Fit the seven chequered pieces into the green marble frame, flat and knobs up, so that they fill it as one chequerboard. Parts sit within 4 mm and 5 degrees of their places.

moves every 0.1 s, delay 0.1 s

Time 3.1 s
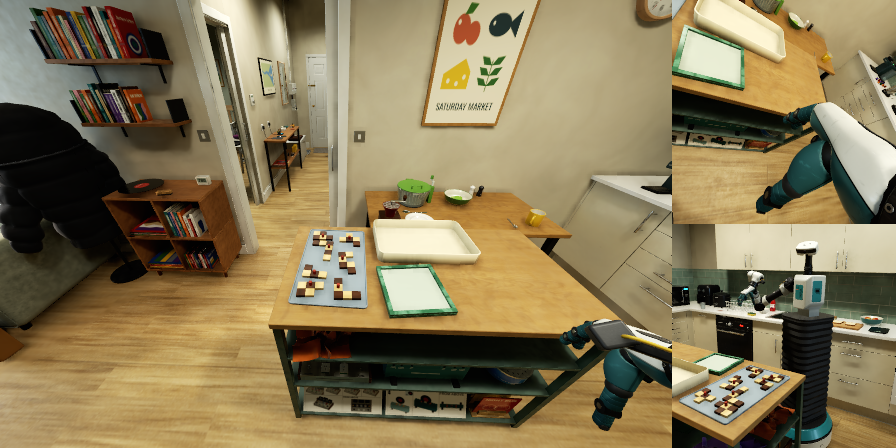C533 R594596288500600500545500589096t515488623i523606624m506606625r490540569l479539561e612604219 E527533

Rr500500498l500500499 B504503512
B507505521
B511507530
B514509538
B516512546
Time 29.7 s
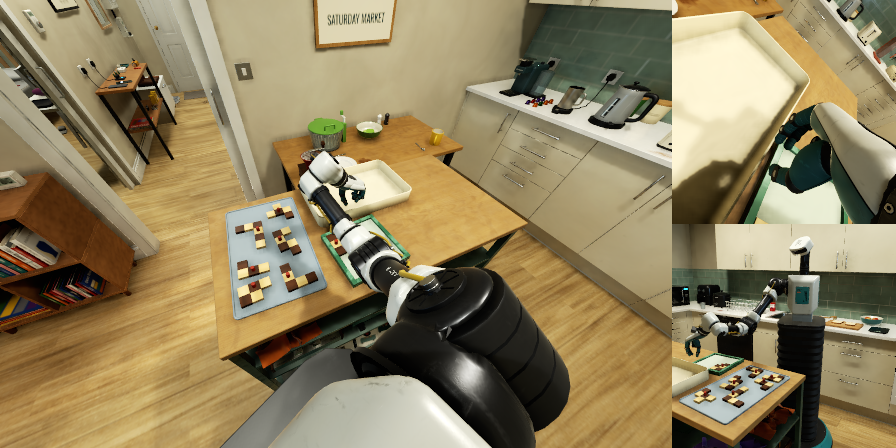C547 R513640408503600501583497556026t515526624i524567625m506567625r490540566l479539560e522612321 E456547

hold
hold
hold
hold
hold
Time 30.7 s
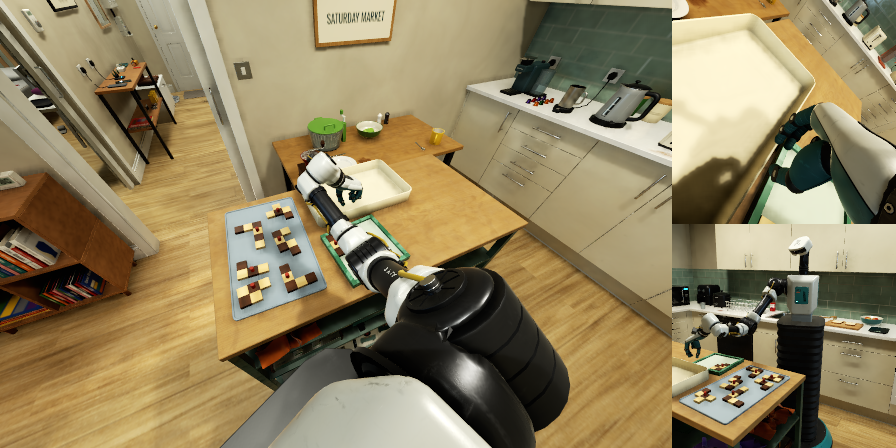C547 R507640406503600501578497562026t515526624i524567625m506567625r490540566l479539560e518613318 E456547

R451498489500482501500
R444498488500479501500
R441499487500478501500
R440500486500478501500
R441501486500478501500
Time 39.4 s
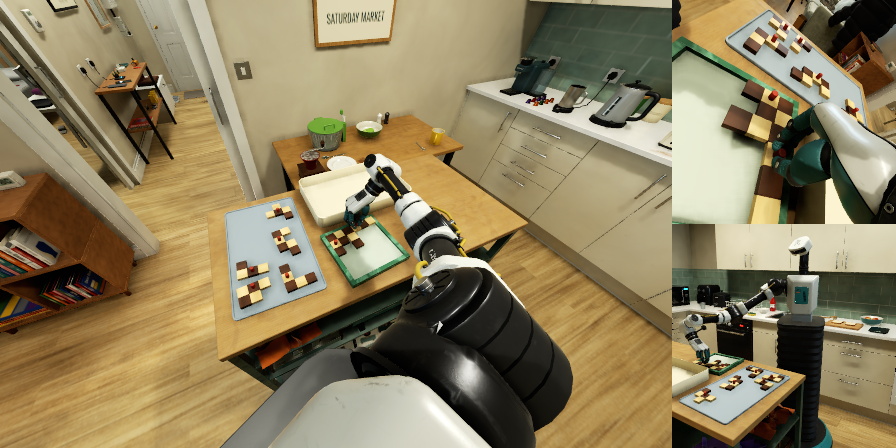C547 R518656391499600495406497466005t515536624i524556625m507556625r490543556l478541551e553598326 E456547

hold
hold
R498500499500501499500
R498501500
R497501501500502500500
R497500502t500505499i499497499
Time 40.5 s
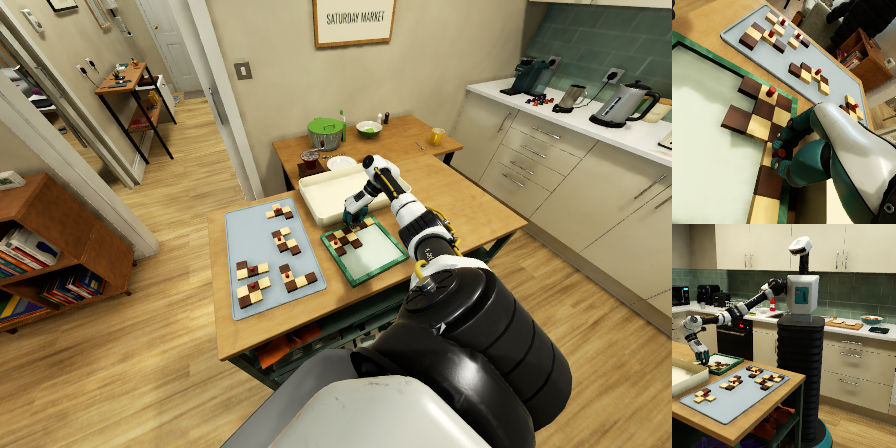C547 R517657392499600495405498468010t515533624i524558625m507559625r490543556l478541551e550598327 E456547

R500494498t500494500i500508500r500498506l500499503
R500488498r500498506l501498506
R500482497r500500502l501499503
R500475498r500499503l500500503
R500473498r500499503l500500502
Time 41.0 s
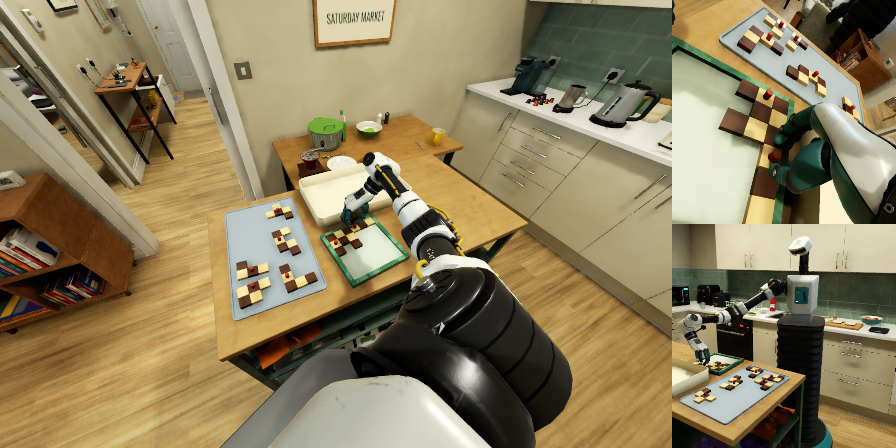C547 R517652392499600495405498468026t515527624i524567626m507568626r490541562l478540556e554596327 E456547

R500476498
R500481498r500500502
R500489498l501500501
R500494498
R499498498
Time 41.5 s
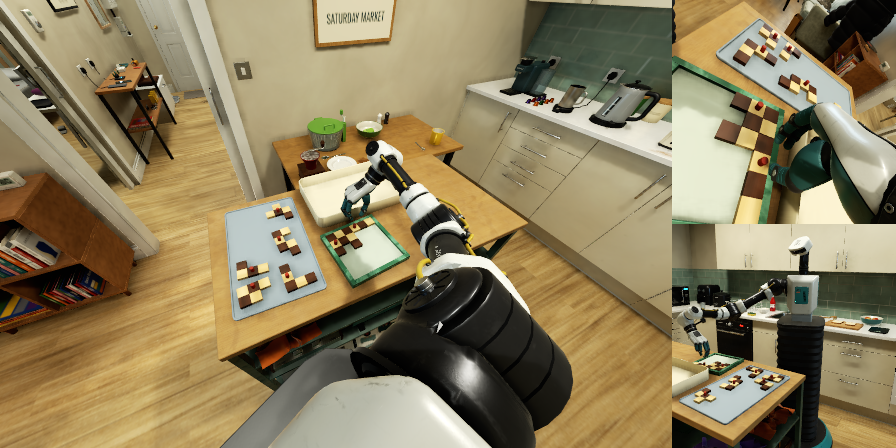C547 R517644392499600495405498468026t515527624i524567626m507568626r490540566l479540559e557594328 E456547

Rl500499501
hold
hold
R494498493
R488498487501499500500
R480498480501498500500
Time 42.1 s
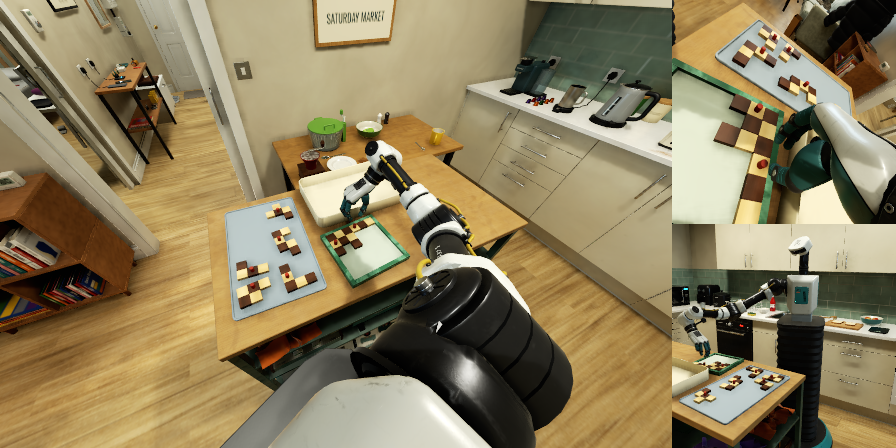C547 R515644390499600496405498468026t515527624i524567626m507568626r490540566l479539560e558595326 E456547

R472498473501497500500
R464498465501497500500
R457498459501496500500
R455498457501496500500
R454498457501496500500
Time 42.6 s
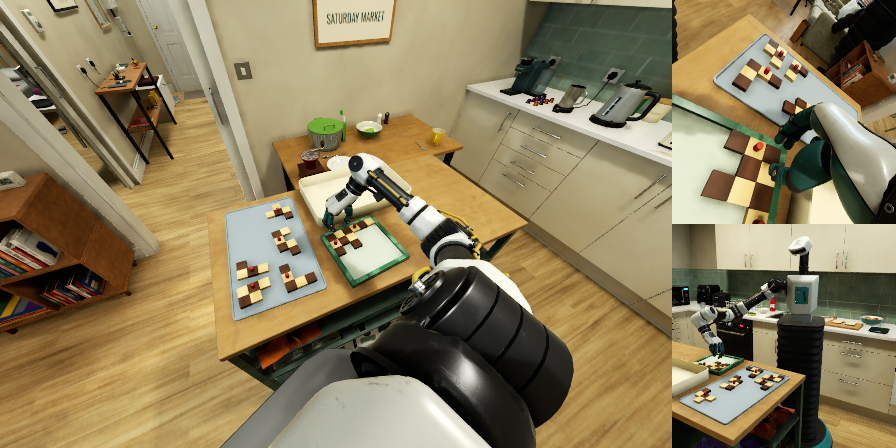C547 R497644373500600498408499462026t515527624i524567626m507568626r490540566l479539560e561601320 E456547

R455499458501496500500
R455499458500496500500
R454499457500496500500
R455499458501496500500
R458502461501496500500
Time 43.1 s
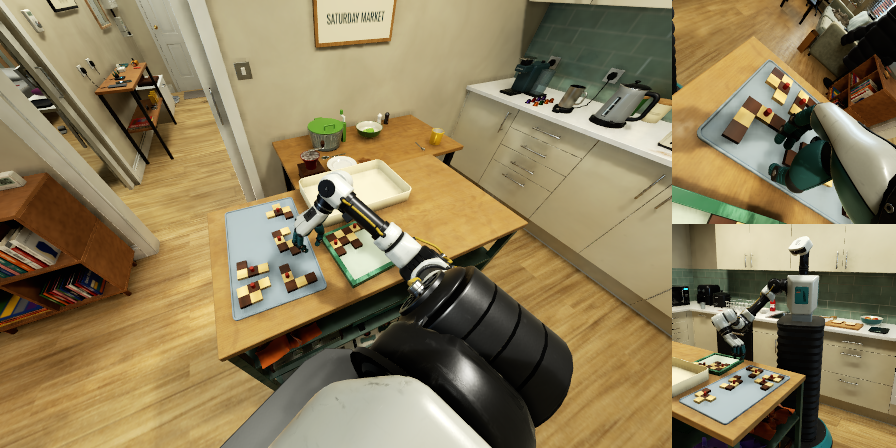C547 R475644353500600499410500456026t515527624i524567626m507568626r490540566l479539560e547617311 E456547

R461505464501496500500
R469510471501497500500
R477512478501497500500
R487513486
R493511493
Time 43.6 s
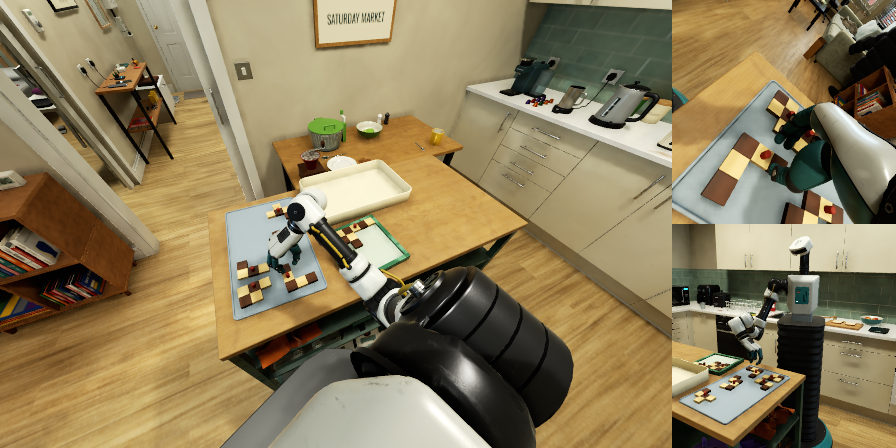C547 R462649340500600500413500451026t515527624i524567626m507568626r490540566l479539560e529628299 E456547

R497507497
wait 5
R500499499
R500499500
hold
hold
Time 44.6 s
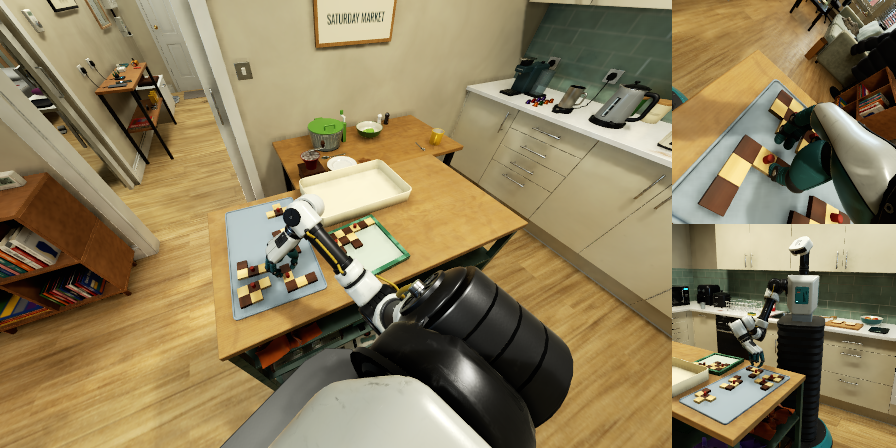C547 R461651340500600500413500451026t515527624i524567626m507568626r490540566l479539560e528628297 E456547

hold
R499505499500500501500i500499500m500499500
R499512499t500505499i499497499m500497499l500500499
R499517499t500503500i500497500m500497500
R500517499t500504499m500498499
R500513499t500502500i500497500m500496500l501500500
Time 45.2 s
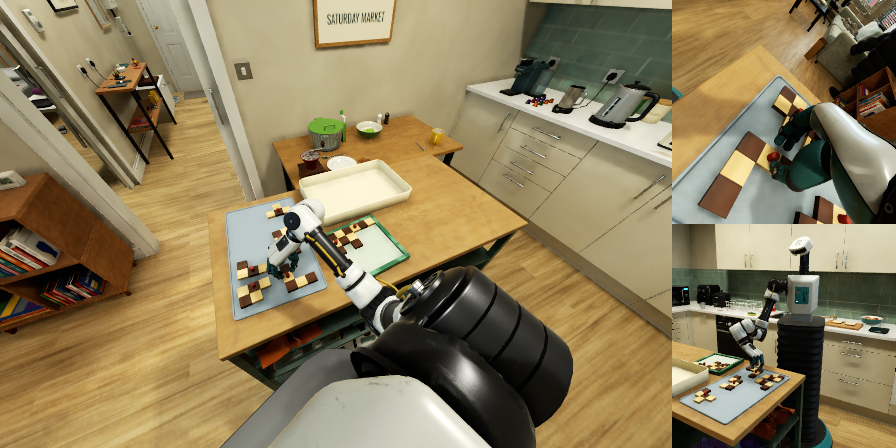C547 R461657340500600500413500451020t515530624i524565625m507565625r490540566l478539559e528629296 E456547

R500507499t500503500i500495500m500495500
Ri500495500
Rt500503500i500495500m500495500
Rt500503500i500495500m500495500
Rt500503500i500495500m500495500
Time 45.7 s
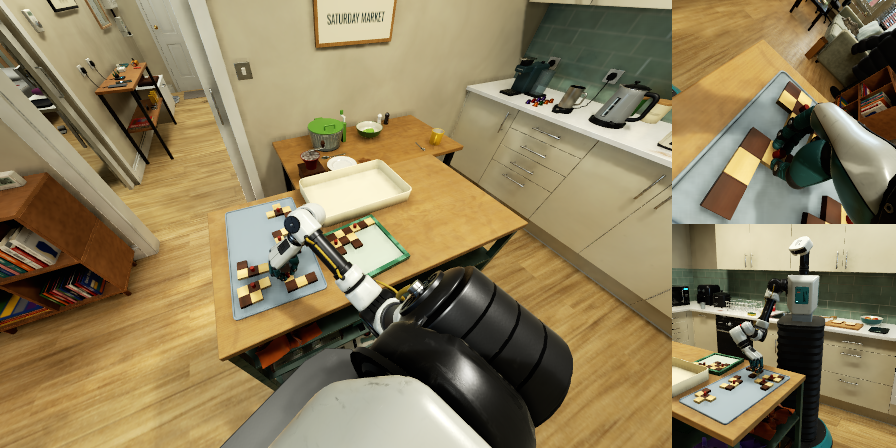C547 R461660340500600500413500451009t515534624i524557626m507558625r490540566l479539559e528629295 E456547

Rt500499500i500494500m500495500
Rt500501499i499499499m499499499
Rt500507498i499498498m499498498r500501499l500500499
Rt501513496i499498498m499498498r500500497l500500497
Ri499496499m500496499l501500497
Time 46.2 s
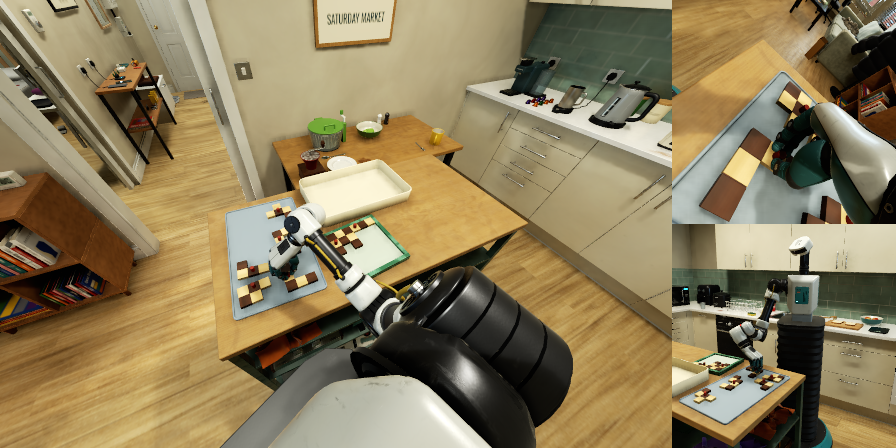C547 R461660340499600500413500451005t515535624i524555625m506556625r490540565l479539558e528629295 E456547

Ri499495498m500496498r500500497
R499495498t501508498i499494498m500495498r500500497l501501497
R499491498
R499482499m500496498r500500497l500500498
R500474499t500509497r500501497l500500498
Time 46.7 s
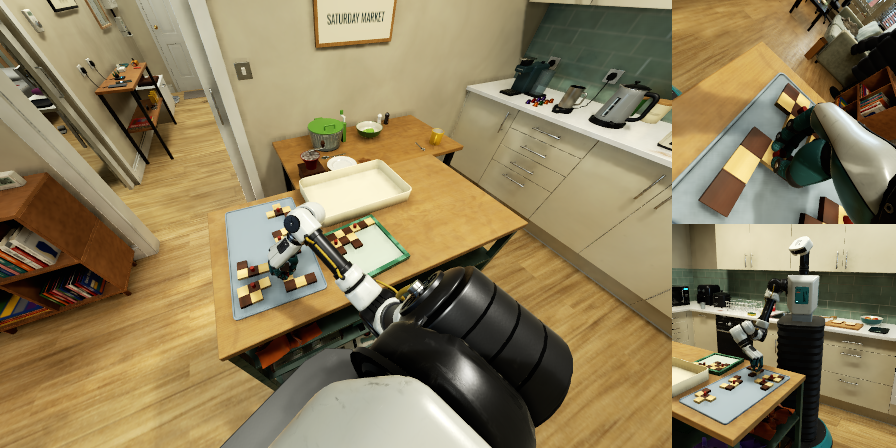C547 R461657340499600500413500451005t516536624i524555625m506555625r490540560l479540554e528629295 E456547

R500466499
R500464499
R500467500r500501498l500501499
R500475499
R500485499
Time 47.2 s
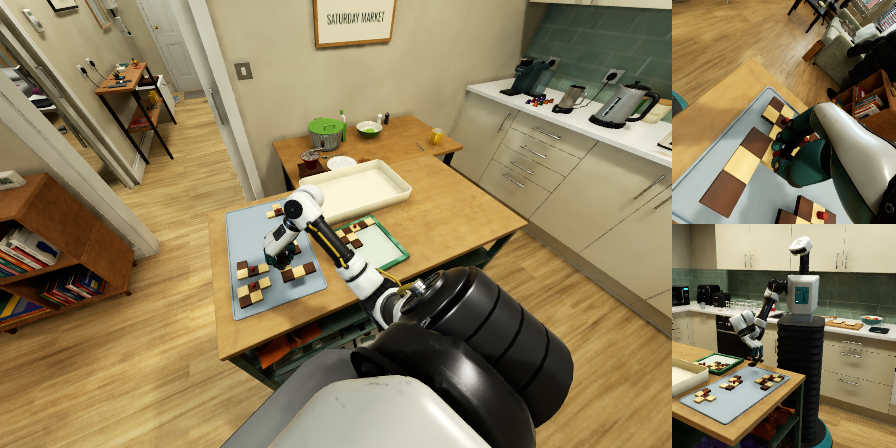C547 R461643340499600500413500451004t515536624i524555625m506555625r490541557l479540552e529627300 E456547

Rr499501499l500501499
hold
hold
R502499500500504500500
R506499502500509500500
R511498505500515500500
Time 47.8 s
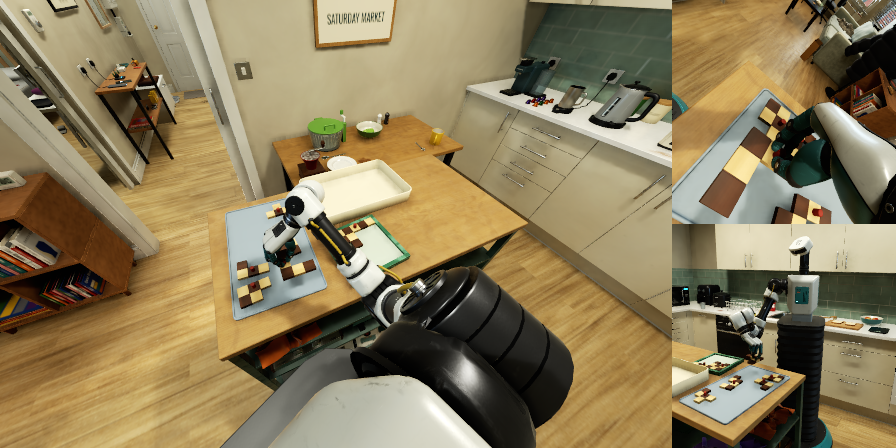C547 R462640340500600500410500456004t515536624i524555625m506555625r490542556l478541551e531626302 E456547

R515498507500520500500
R519499509500525500500
R521499510500529500500
R523498512500531500500
R523498512500531500500
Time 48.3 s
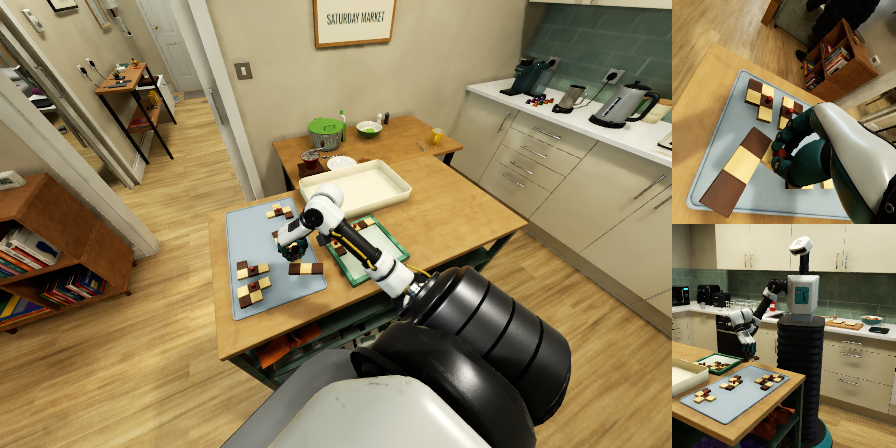C547 R471640345500600500400500498004t515536624i524555625m506555625r490542556l478541551e551622302 E456547

R523499512500531500500
R523499512500531500500
R524499513500531500500
R524499513500531500500
R524499513500531500500
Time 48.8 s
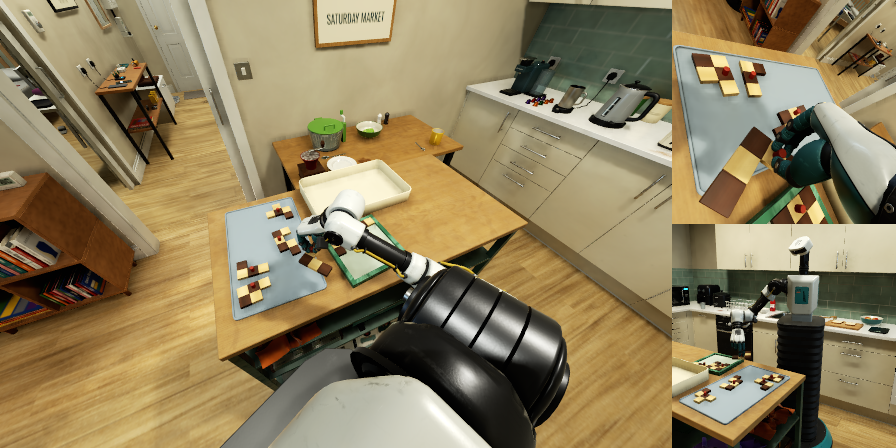C547 R483640352499600500413499549004t515536624i524555625m506555625r490542556l478541551e570614300 E456547

R525499513500531500500
R526499514500531500500
R526499514500531500500
R526499515500531499500
R526499515500531499500
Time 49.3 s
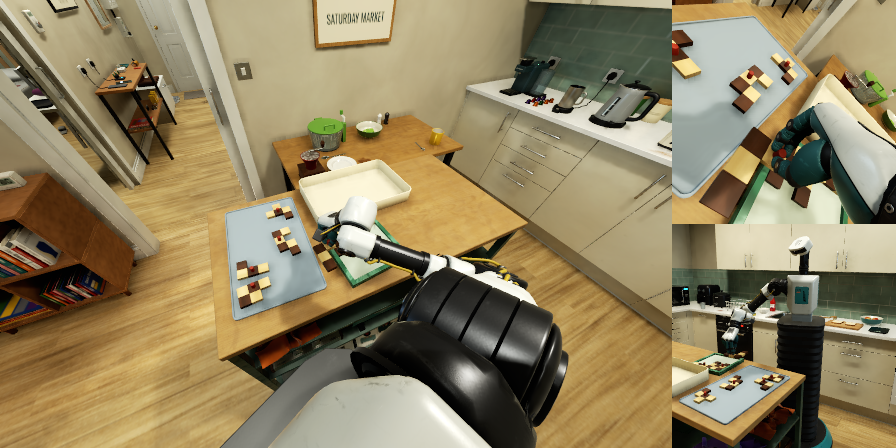C547 R497640360498600500450499587004t515536624i524555625m506555625r490542556l478541551e579607300 E456547

R526499515500531499500
R527499515500531500500
R528499516500532500500
R529499516500532500500
R529499516500531500500
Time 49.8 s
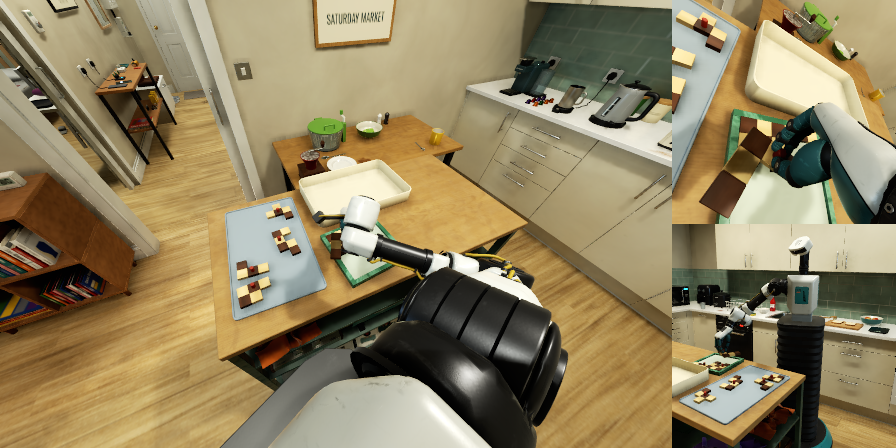C547 R509640367498600501497499600004t515536624i524555625m506555625r490542556l478541551e580605301 E456547

R531498517500531499500
R531498517500531499500
R531499517500531499500
R532500518500531500500
R532501518500530500500
